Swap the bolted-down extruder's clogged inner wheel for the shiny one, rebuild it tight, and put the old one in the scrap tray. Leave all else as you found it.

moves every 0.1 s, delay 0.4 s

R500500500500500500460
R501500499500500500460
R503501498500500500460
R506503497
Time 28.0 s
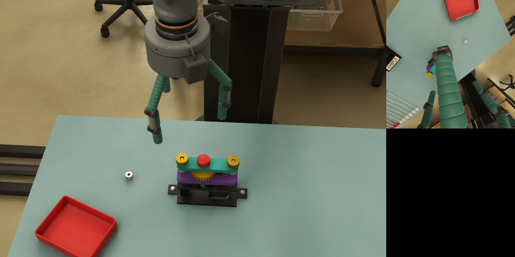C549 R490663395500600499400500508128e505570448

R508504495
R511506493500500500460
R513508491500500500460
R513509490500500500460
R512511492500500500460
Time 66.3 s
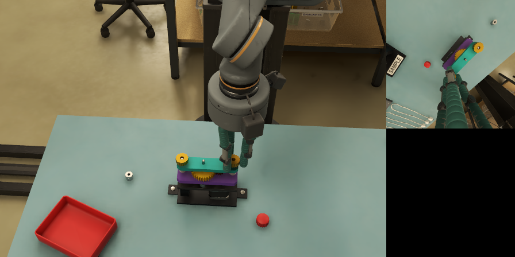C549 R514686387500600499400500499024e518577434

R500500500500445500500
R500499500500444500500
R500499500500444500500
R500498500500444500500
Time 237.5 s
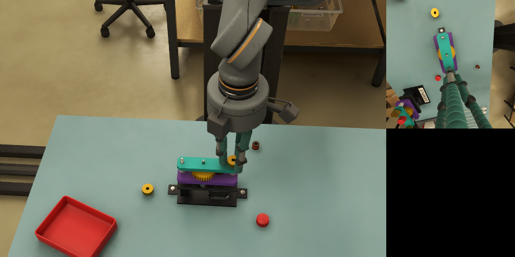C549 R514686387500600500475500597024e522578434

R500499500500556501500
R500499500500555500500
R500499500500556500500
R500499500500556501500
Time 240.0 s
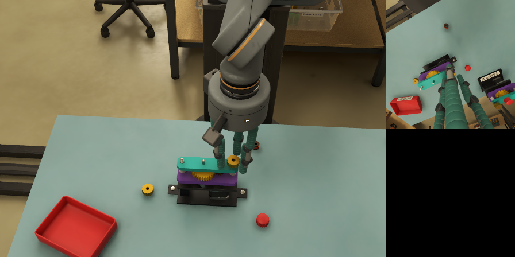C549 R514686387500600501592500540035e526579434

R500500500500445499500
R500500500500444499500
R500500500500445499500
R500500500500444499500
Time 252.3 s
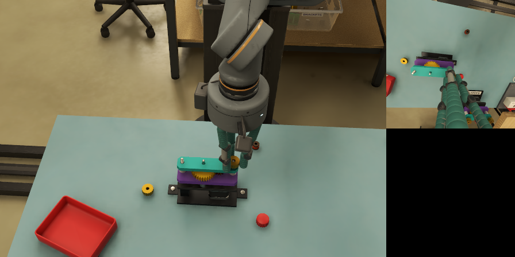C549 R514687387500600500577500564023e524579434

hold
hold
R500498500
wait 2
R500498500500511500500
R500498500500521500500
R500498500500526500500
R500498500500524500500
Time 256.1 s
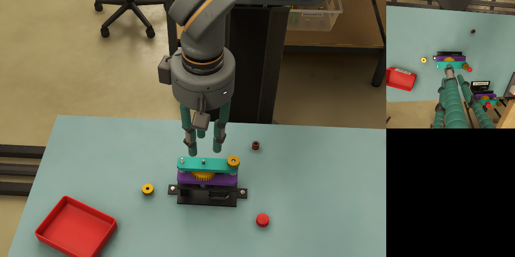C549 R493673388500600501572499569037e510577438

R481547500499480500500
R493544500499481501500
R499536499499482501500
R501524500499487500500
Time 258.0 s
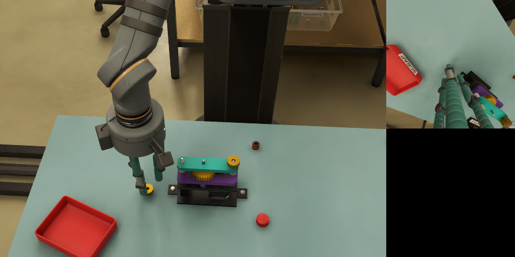C549 R470704388500600500520500598037e492594429

R500517500
R500517499
R501513500
R501507500500501500500
R500503500
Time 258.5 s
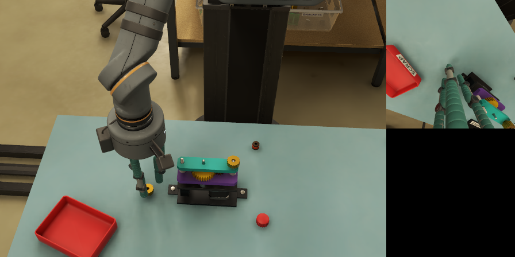C549 R470707389500600500520500598037e491597428

R500501500500500501477
hold
R500500500
hold
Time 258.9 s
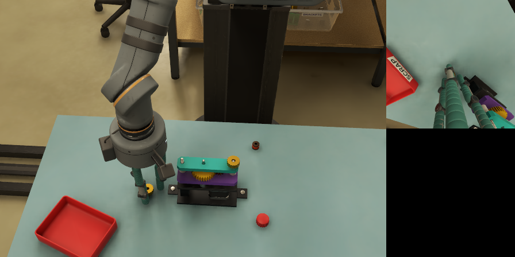C549 R470712388500600501520499598037e491599426

hold
hold
hold
hold
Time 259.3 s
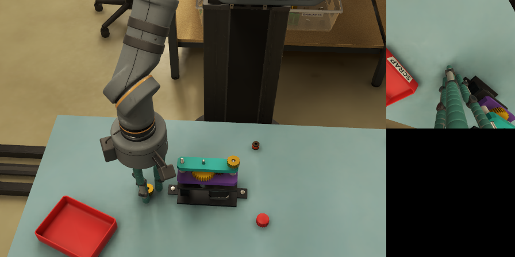C549 R470712388499600501520500598025e491599426

R500494500500492499500
R500487500500483499500
R500476500500481500500
R501466500500481500500
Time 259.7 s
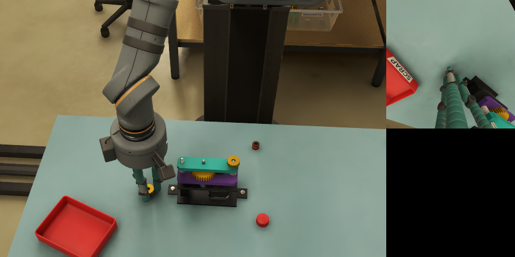C549 R470712388499600501520500598024e491599426

R504457501500481500500
R507453501500481500500
R514454501501481499500
R521457501501480499500
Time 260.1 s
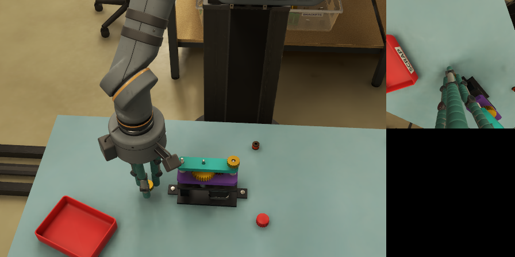C549 R470705388500600500497500600023e492593429

R529467501501481500500
R534479502501481500500
R530495502501481500500
R522506502500482499500
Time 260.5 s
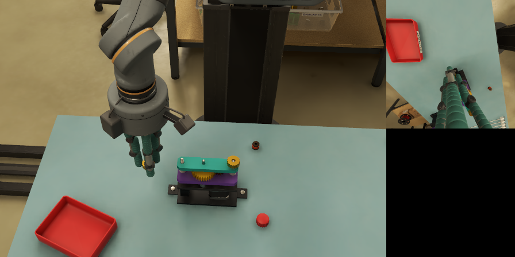C549 R474685389500600500468500595023e498581436

R511510501500487499500
R504507500500493499500
hold
R500501500
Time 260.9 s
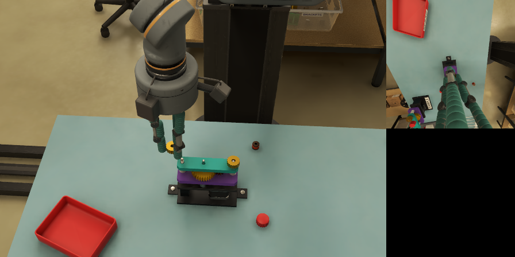C549 R486678389499600500445499584023e504577438

hold
hold
hold
R500501500
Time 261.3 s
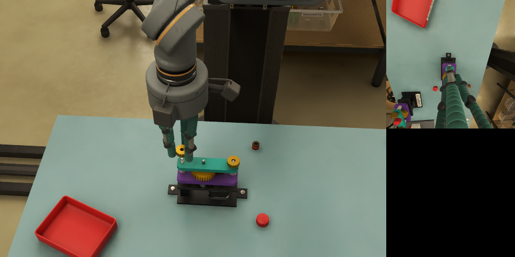C549 R489681389500600500435500576023e505577437

R500503500
R500505500
R500506500
R500505500
R500505500
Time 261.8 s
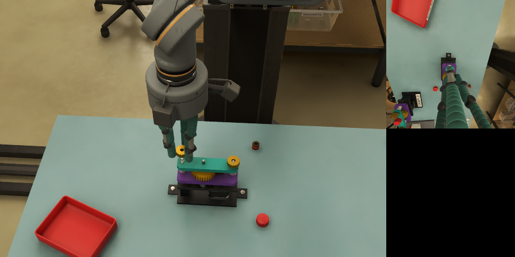C549 R489681389500600500435500576023e505578437

R500505500
R500505500
R500504500
R500504500
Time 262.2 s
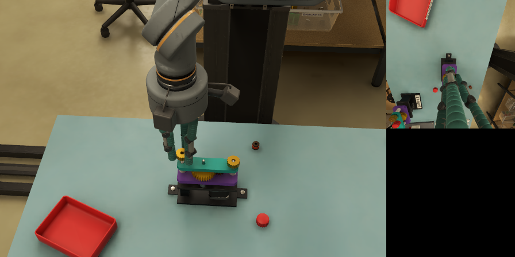C549 R489684389500600500435500576023e505578436

R500503500
hold
hold
R501500500500508500500
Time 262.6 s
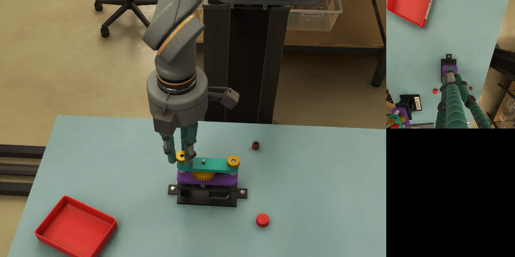C549 R489686389500600500435500576023e505579435

R501500500500519500500
R501500500500534500500
R501500500500548501500
R501500500500554501500
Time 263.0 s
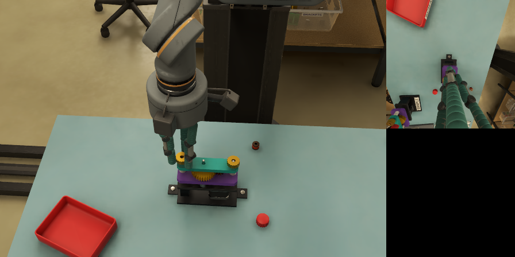C549 R489686389500600500436500577023e505579435

R501500500500556500500
R501500500500556500500
R501500500501555501500
R501500500501555500500
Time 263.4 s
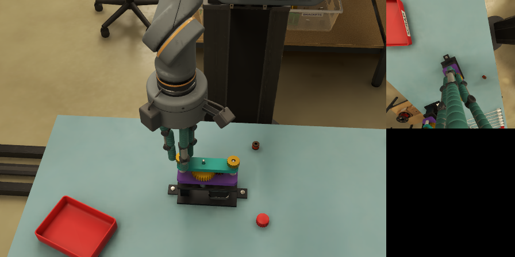C549 R489686389500600500498500600023e506580435

R501500500500556500500
R501500500500557501500
R501500500501555500500
R501501500501556500500
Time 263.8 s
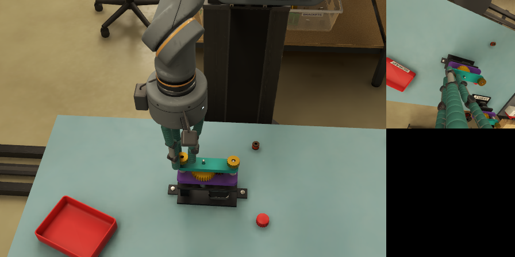C549 R489686389500600500573500569023e508581434

R501501500501551501500
R501501500501532500500
R501500500500512500500
hold
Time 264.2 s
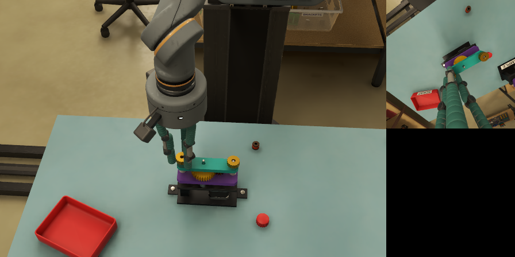C549 R488686389500600500600500491023e510582434

hold
R501500500500495500512
R501500500500487500500
R501500500500469500500
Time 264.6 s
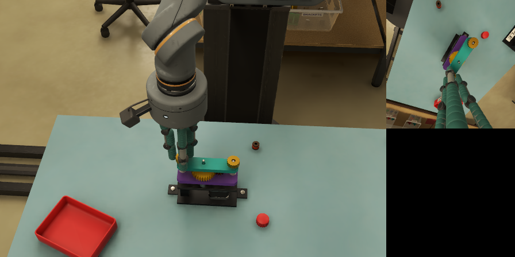C549 R489686389500600500593500463023e511582435

R500500500500453500500
R498500500500447500500
R499500500500445499500
R499500500500444499500
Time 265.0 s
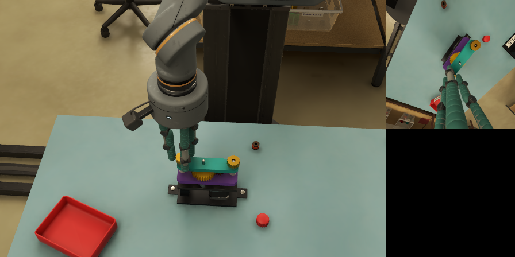C549 R489686389500600500599500486035e511582434

R499500500500444500500e492496501
R500500500500445500500
R500500500500445499500
R500500500500445499500
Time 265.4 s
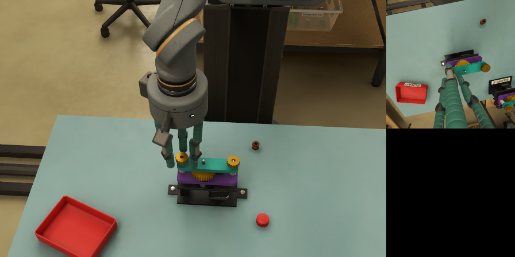C549 R489686389500600500584500555036e509581434

R500500500500445499500
R499500500500445499500
R499500500500444499500
R500500500500444500500
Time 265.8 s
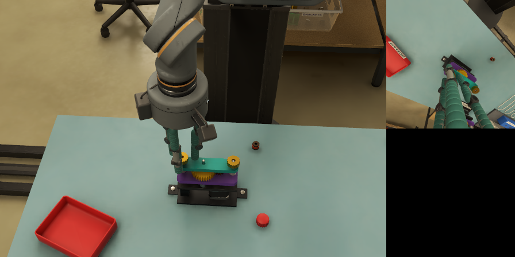C549 R489686389500600500506500600036e506580435

R500500500499445500500
R500500500500445499500
R500499500500444499500
R500500500500445499500
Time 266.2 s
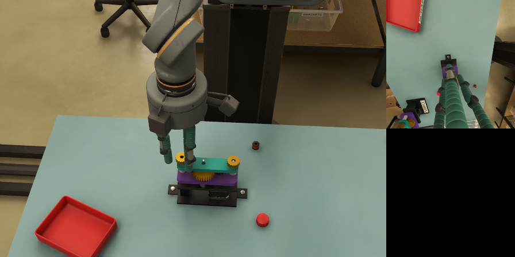C549 R488686389499600500429499571036e504579435

R500500500500445500500
R500500500500444500500
R500500500500444499500
R499500500500445499500
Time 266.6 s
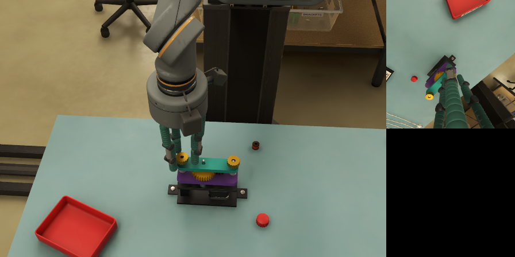C549 R489686389500600500400500496036e502579436

R499500500500449500500
R500500500500467500500
R501500500
hold
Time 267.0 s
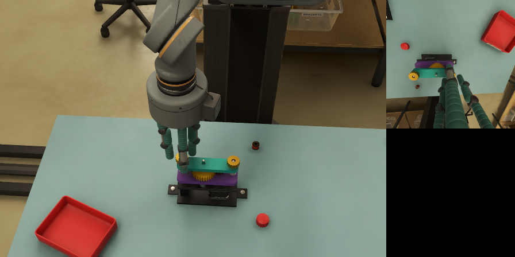C549 R488686389500600500436500423036e500580437

hold
R500500500500502500485
R500500500500507500500
R500500500500525500500
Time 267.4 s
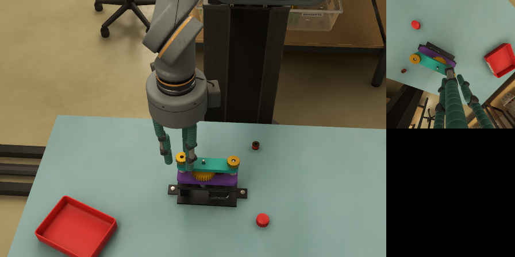C549 R489686389500600500461500408036e500580437

R500500500500543500500
R500500500500550501500
R500500500500552500500
R500500500500552500494
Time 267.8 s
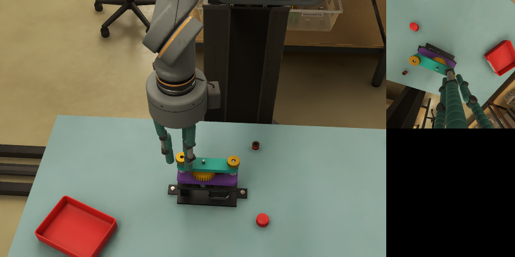C549 R489686389500600500446500416025e500580437

R500500500500553500500
R500500500500552500500
R500500500500553500500
R500499500500553500500
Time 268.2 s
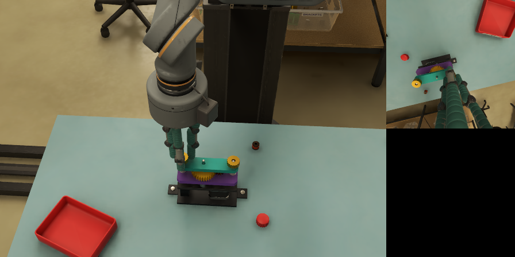C549 R489686389500600500403500478024e502579436

R500499500501553500500
R500499500501552500500
R500499500500552501500
R500499500500552501500
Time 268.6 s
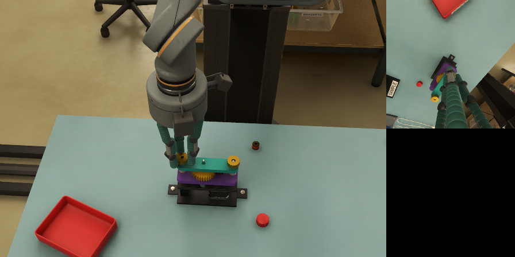C549 R489686389500600500416500554024e503579436

R500499500500552501500
R500499500500552501500
R500499500500552501500
R500499500500553501500
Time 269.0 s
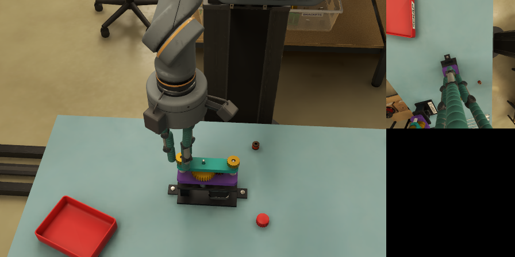C549 R489686389500600500478500598024e505580435

R500499500500552500500
R500499500500552500500
R500499500501552501500
R500499500501553501500
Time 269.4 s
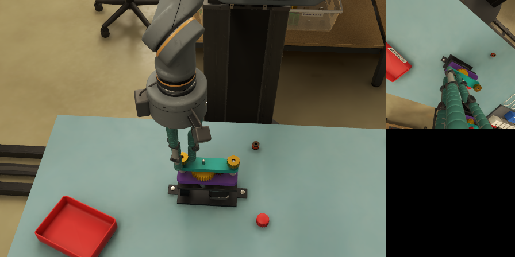C549 R489686389500600500554500584024e507580435

R500499500500553500500
R500499500500553500500
R500499500500548501500
R500499500500530501500
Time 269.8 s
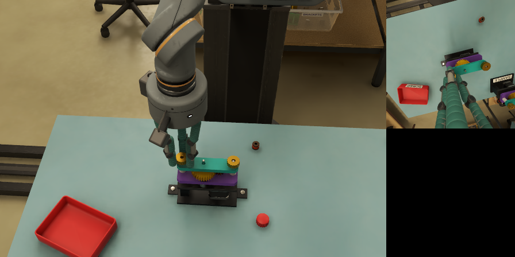C549 R489686389500600500598500522024e509581434

R500499500501511500500
hold
hold
R500499500500491500511
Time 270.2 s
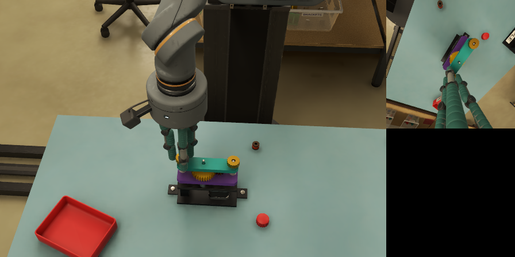C549 R489686389500600500591500458024e511582434

R499499500500479500500
R499499500500464500500
R500501501500452500500
R501501501500446499500
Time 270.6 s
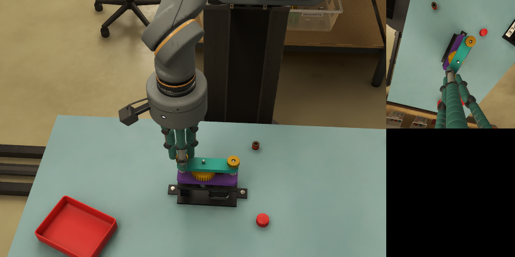C549 R489686389500600500592500461024e511582434

R500500500500444499500
R500500500500445500500
R500500500500444500500
R500500500500444499500
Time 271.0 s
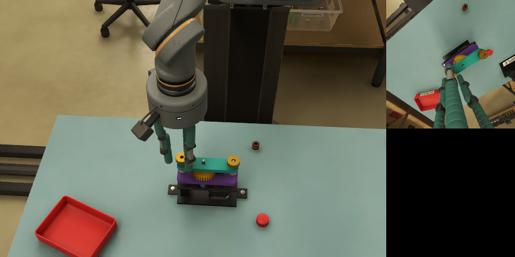C549 R489686389500600500597500526035e509581434

R500500500500445499500
R500500500500445499500
R500500500500444500500
R500500500500444500500
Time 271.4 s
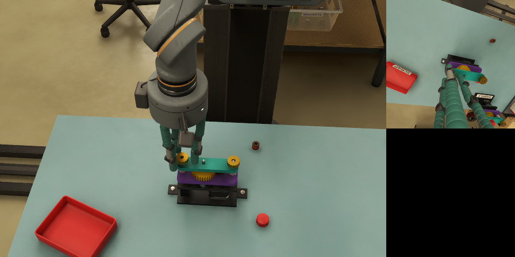C549 R489686389500600500545500589035e508580435

R500500500500445499500
R499501500500445499500
R499501500500444499500
R500500500500444499500
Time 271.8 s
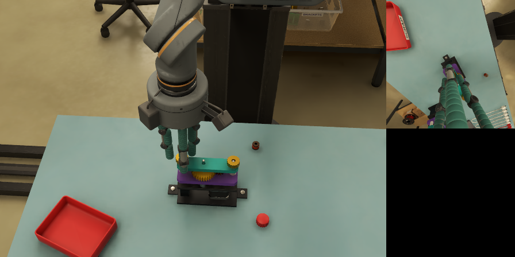C549 R489686389499600500464500593035e506580435

R501500500500445499500
R500500500500445500500
R500500500500444500500
R500500500500445499500
